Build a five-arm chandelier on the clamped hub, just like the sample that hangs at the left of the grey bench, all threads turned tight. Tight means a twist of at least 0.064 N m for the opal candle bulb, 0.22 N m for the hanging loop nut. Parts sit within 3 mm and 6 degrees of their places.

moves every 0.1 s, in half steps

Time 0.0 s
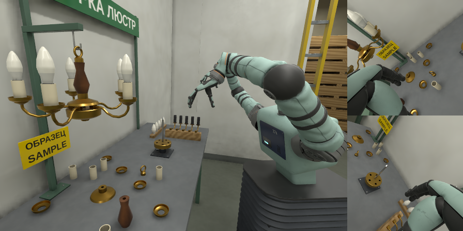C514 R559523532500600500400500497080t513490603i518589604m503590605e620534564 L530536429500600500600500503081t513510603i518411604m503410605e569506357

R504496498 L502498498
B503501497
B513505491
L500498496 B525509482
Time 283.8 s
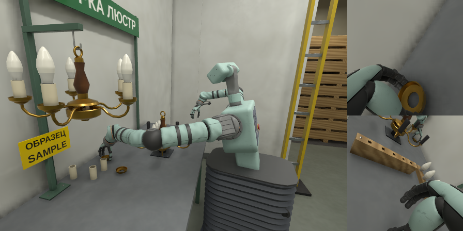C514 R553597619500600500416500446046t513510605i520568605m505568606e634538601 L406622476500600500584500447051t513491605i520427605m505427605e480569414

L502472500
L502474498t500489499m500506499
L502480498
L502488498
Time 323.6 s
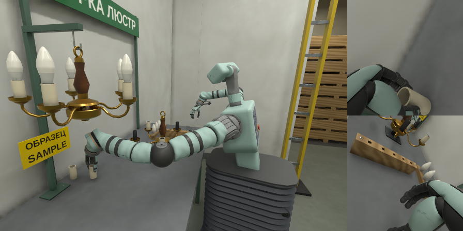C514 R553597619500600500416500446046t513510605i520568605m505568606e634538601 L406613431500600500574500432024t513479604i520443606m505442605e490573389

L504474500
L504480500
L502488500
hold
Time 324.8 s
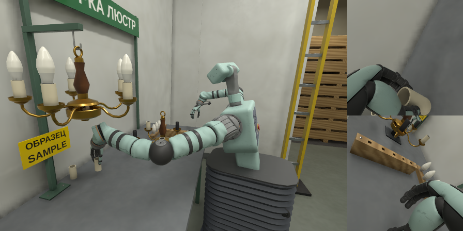C514 R553597619500600500416500446046t513510605i520568605m505568606e634538601 L409609443500600500574500432024t513479604i520443606m505442605e489572391

L530480597
L529472602
L531466599e477488547
L534460597502500498500
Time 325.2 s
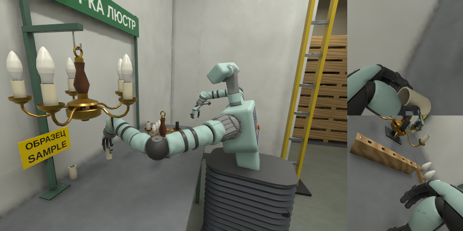C514 R553597619500600500416501446046t513510605i520568605m505568606e634538601 L416604465500600500574500432024t513479604i520443606m505442605e485570399

L536458593
L538454591502502500500
L541452588
L547450584
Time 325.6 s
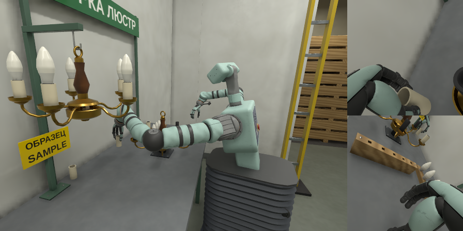C514 R553597619500600500416500446046t513510605i520568605m505568606e634538601 L424595485501600500573500432024t513479604i520443606m505442605e481567410

L553450579
L560448574502500500500
L566450572
L571452567
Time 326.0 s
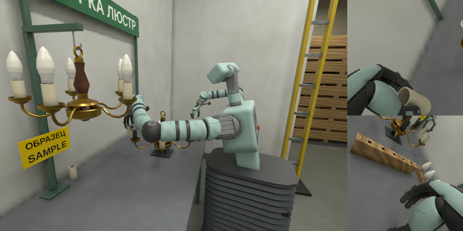C514 R553597619500600500416500446046t513510605i520568605m505568606e634538601 L436584503500600501573500432024t513479604i520443606m505442605e479562420

L575452563
L580456556
L586460551
L592466549
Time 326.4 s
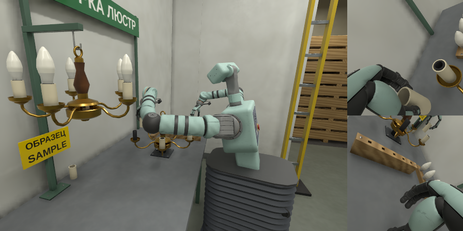C514 R553597620500600500416500446046t513510605i520568605m505568606e634538601 L454575516500600501573500432024t513479604i520443606m505442605e478555429

L593468545
L597472540t500490498
L600478536
L602484534
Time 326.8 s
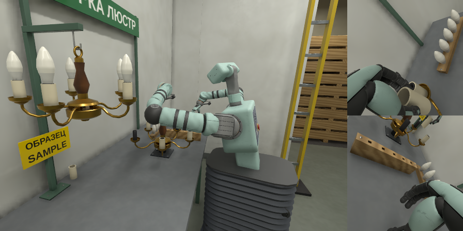C514 R553597620500600500416500446046t513510605i520568605m505568606e634538601 L475570526500600501573501432024t512479604i520443606m505442605e479547438

L602488532
L602492530502500498500
L599496528
L587500523
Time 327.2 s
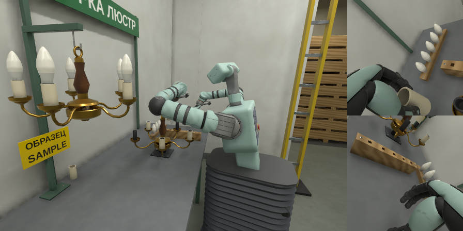C514 R553597620500600500416500446046t513510605i520568605m505568606e634538601 L497569533501600502574501432024t512480604i520443606m505442605e483539449

L570502517
L549502511
L531500505e508502523
L514498501
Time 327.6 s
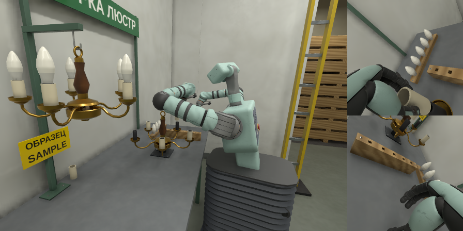C514 R553597620500600500416500446046t513510605i520568605m505568606e634538601 L509570537501600501574500432024t512480604i520443606m505442605e486536456

hold
hold
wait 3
L500496496
hold
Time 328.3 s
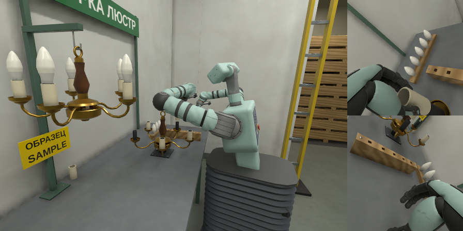C514 R553597620500600500416500446046t513510605i520568605m505568606e634538601 L509570537501600502573500432024t512480604i520443606m505442605e486536457

hold
hold
L502500496
L500506496500500502500
L500512498
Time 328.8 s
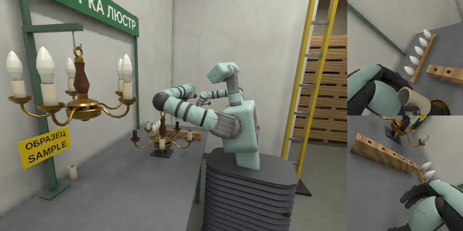C514 R553597620500600500416500446046t513510605i520568605m505568606e634538601 L509571537501600502573501432024t512480604i520443606m505442605e486537456

L502516498
L502516496
L502520496
L502538498
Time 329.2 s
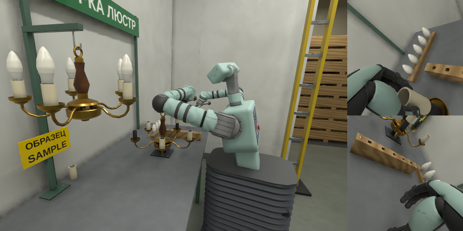C514 R553597620500600500416500446046t513510605i520568605m505568606e634538601 L509575537500600502573501432024t512480604i520443606m505442605e486539457

L502554498
L500554496
L500544496
L502526498
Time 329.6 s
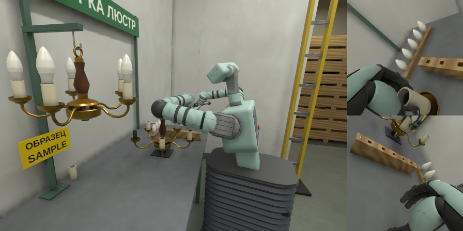C514 R553597620500600500416500446046t513510605i520568605m505568606e634538601 L509587537500600502573501432024t512480604i520443606m505442605e484546457

L502510498
hold
L502498496t502490498i500506499
hold
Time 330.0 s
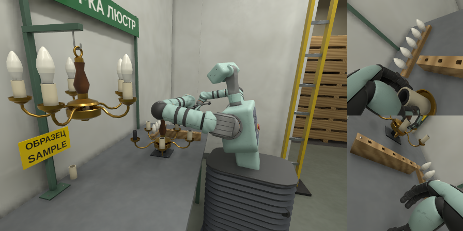C514 R553597620500600500416500446046t513510605i520568605m505568606e634538601 L509589537500600502573501432024t512480604i520443606m505442605e484548457

hold
hold
Lt501492498i499504499m499503499
Lt500497500i500501500m500501500
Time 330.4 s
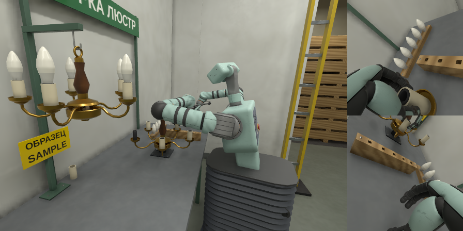C514 R553597620500600500416500446046t513510605i520568605m505568606e634538601 L509589537500600502573501432024t513480604i520443606m505442605e484548457

Lt500501500i500499500m500499500
Lt500501500i500499500
Lt500502500i500498500m500498500
Lt500502500i500497500m500497500
Lt500505500i500493500m500494500
Lt500506500i500492500m500493500
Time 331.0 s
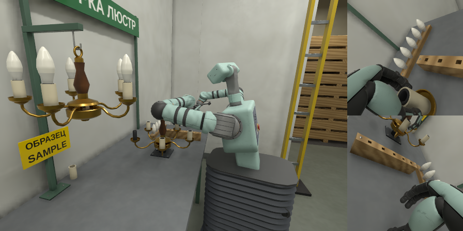C514 R553597620500600500416500446046t513510605i520568605m505568606e634538601 L509589537500600502573501432034t512484605i521437606m505437605e484548457

Lm500495500
Li499497499
hold
hold
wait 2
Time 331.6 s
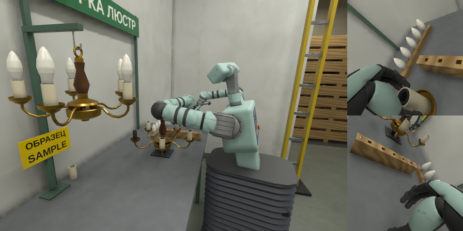C514 R553597620500600500416500446046t513510605i520568605m505568606e634538601 L509589537500600502573501432042t512488605i520433605m505433605e484548457

L502494498
L502484498e500502502
L500470498t500502500i500498500m500498500
L496454496t500503500i500497500m500497500
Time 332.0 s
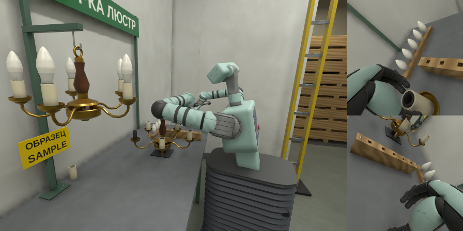C514 R553597620500600500416500446046t513510605i520568605m505568606e634538601 L509584537500600501573501432044t512489605i520432605m505433605e484546457

L487444493500498500500
L458450486502494502500
L429462479504492504500
L409474473505492506500
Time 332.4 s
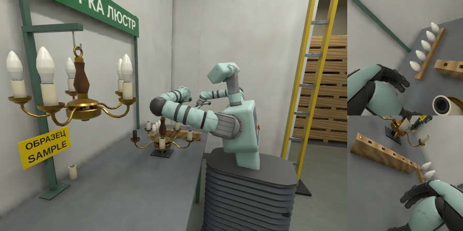C514 R553597620500600500416500446046t513510605i520568605m505568606e634538601 L497575534499600504576503435048t512491605i520430605m505431605e483542451

L400486468503492506500
L400492466503492506500e483534452
L402496466503492506500
L402500464503492506500
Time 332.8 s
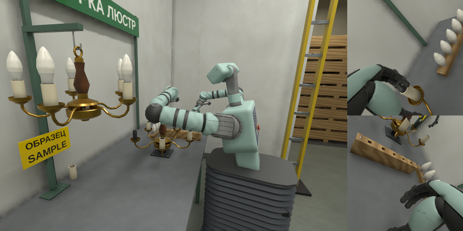C514 R553597620500600500416500446046t513510605i520568605m505568606e634538601 L474574527495600505580507440048t512491605i520430605m505431605e480547440

L403504460505492506500
L405508456505492506500
L405508454503492506500
L405510454503490508500
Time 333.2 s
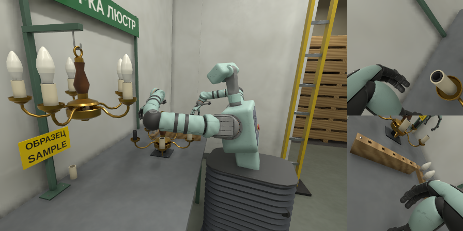C514 R553597619500600500416500446046t513510605i520568605m505568606e634538601 L453576518491599507583511445048t512491605i520430605m505431605e478553430

L409512453505490508500
L412516449505492506500
L412518445503492506500
L415522441503492506500
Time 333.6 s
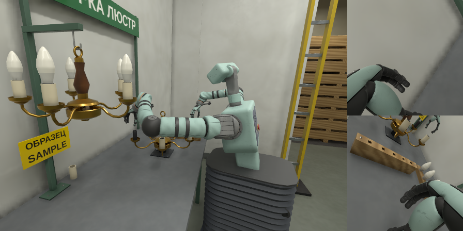C514 R553597620500600500416500446046t513510605i520568605m505568606e634538601 L433581507487599508586516451048t512491605i520430605m505431605e478558422

L419524438503492508500
L423528436503492508500
L424532432503490506500
L430534429503490506500
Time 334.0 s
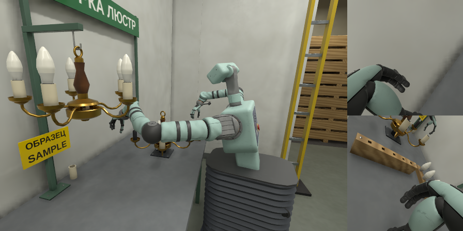C514 R553597619500600500416500446046t513510605i520568605m505568606e634538601 L415588493482598509588520457048t512491605i520430605m505431605e479562415

L436538426503492508500
L442540424503492508500
L445542419503490506500
L451544419503492506500
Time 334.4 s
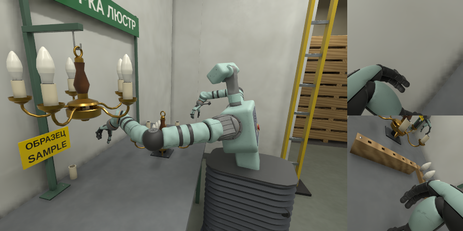C514 R553597619500600500416500446046t513510605i520568605m505568606e634538601 L402597476477597510590525463048t512491605i520430605m505431605e481567408

L453546416503492506500e511514475
L457544416503492506500
L461540416501492506500
L468534427501492506500
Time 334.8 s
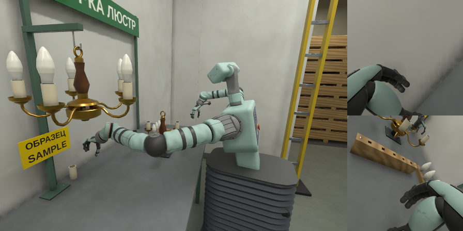C514 R553597619500600500416500446046t513510605i520568605m505568606e634538601 L392607458473596509590529468048t512491605i520430605m505431605e484570402

L474524440501494506500
L483514457500496504500
L491506473
L497500486
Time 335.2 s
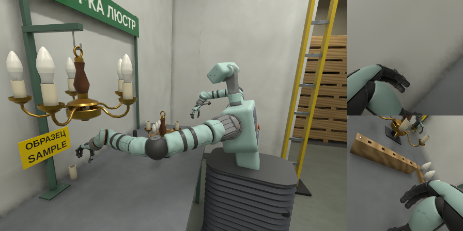C514 R553597619500600500416500446046t513510605i520568605m505568606e634538601 L388611450471595509591531471048t512491605i520430605m505431605e485572400

hold
L502496500500498500500
hold
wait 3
L504498500
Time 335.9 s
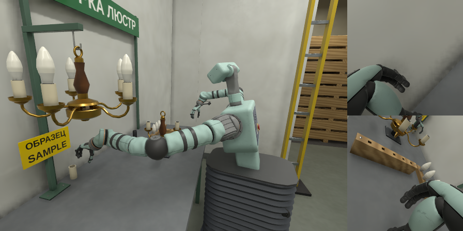C514 R553597619500600500416500446046t513510605i520568605m505568606e634538601 L388611450471595509591531471048t512491605i520430605m505431605e485572400

L504498502
hold
hold
hold
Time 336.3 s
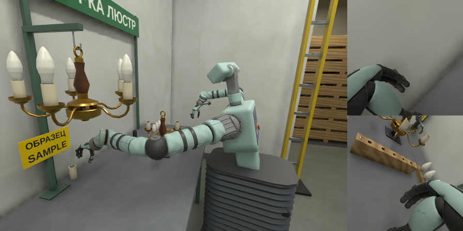C514 R553597619500600500416500446046t513510605i520568605m505568606e634538601 L388611450471595509591531471048t512491605i520430605m505431605e485572400

L499500486
L493506471
L490508459
L489510455502500502500
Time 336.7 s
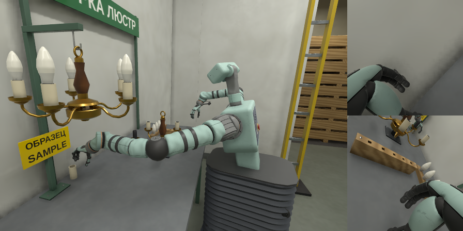C514 R553597619500600500416500446046t513510605i520568605m505568606e634538601 L386613444471595509591531471048t512491605i520430605m505431605e486572399

L489510453
L489508455500500500500
L490504461
L493502469
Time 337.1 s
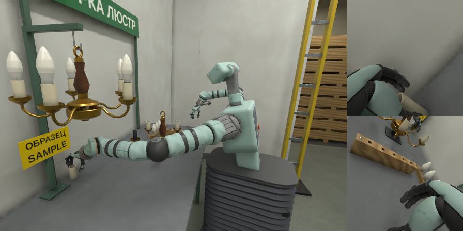C514 R553597619500600500416500446046t513510605i520568605m505568606e634538601 L383615435471595510591531471048t512491605i520430605m505431605e486573398

L495500474
L498498480
hold
L502498498
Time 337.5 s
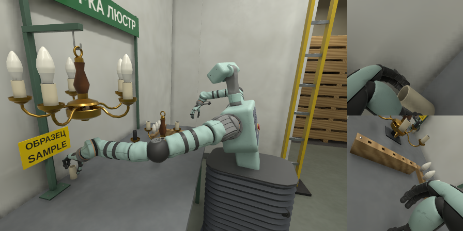C514 R553597619500600500416500446046t513510605i520568605m505568606e634538601 L383615432471595510591531471048t512491605i520430605m505431605e486574398

hold
Lt501494500i500506500m500506500
Lt501488500i500511500m500511500
Lt500488500i500512500m500512500
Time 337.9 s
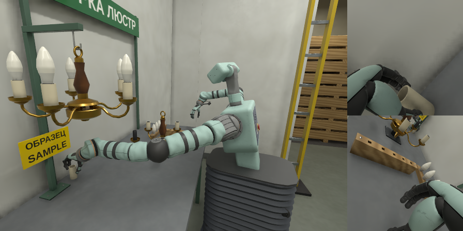C514 R553597619500600500416500446046t513510605i520568605m505568606e634538601 L383615432470595510591531471033t513484605i520438605m505438605e486574398

Lt500498500i500501500m500501500
Lt500494499i500502500m500502499
Lt501490497i500504499m500504498
L502494498t501489497i500506499m500506498
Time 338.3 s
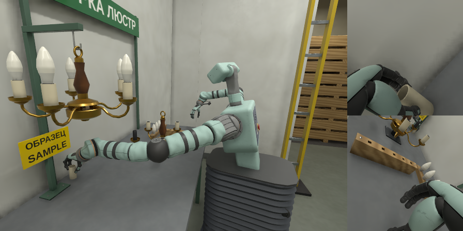C514 R553597619500600500416500446046t513510605i520568605m505568606e634538601 L382615432470595509591531471026t513479604i520440605m505441605e486574398

L502492500i499506499
L505492506m500505499
L507490513i499505499
L513488525t500491498
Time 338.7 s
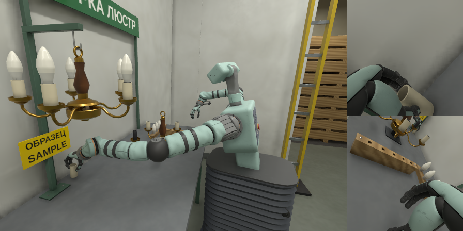C514 R553597619500600500416500446046t513510605i520568605m505568606e634538601 L383614434470595509591531471025t513479604i520441605m505442605e486573398

L516486537
L517482546
L520476552
L519476548e493488509
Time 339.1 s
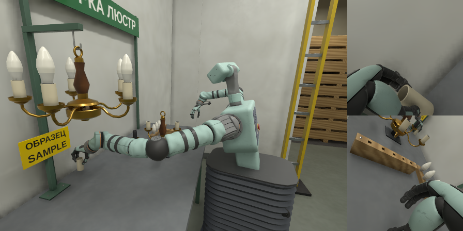C514 R553597619500600500416500446046t513510605i520568605m505568606e634538601 L387610444470595509591531471025t513479604i520441605m505442605e486572398

L516478539
L511482525
hold
hold
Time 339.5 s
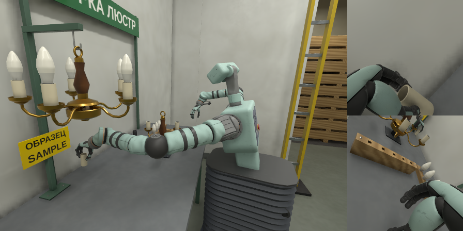C514 R553597619500600500416500446046t513510605i520568605m505568606e634538601 L388608449470595509591531471025t513479604i520441605m505442605e485570399

hold
hold
L513494505
L528492513500502500500
L547484525
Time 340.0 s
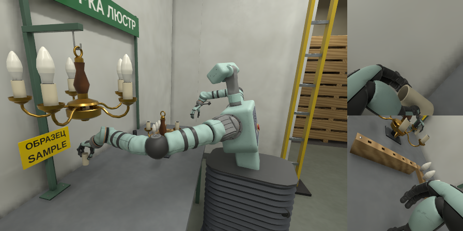C514 R553597619500600500416500446046t513510605i520568605m505568606e634538601 L391608450470595510590531471025t513479604i520441605m505442605e486570397

L564474536500502498500
L575460544500504498500
L579448548502504496500
L577440546502504496500
